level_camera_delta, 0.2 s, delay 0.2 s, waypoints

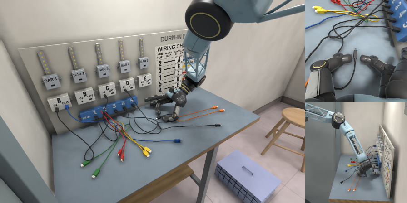R 26 494 669, -69 62 -36, -56 -15 82, 19, tips 0 -22 157, 30 124 157, 0 20 160, -30 125 157. Camera 505, -2 51 86, 100 3 0

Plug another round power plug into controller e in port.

R500502500501500500488t500505501i500500500m500492500r500501500
